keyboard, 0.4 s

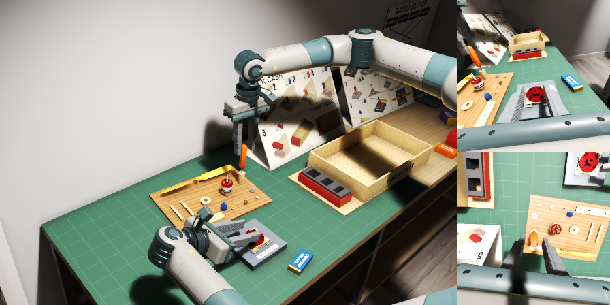R 78 695 1068, 1 100 0, -82 1 -58, 40. L 83 764 791, 70 37 61, 66 0 -75, 45. Base. Camera 835, 3 56 83, 100 -5 0

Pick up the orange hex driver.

R> f24
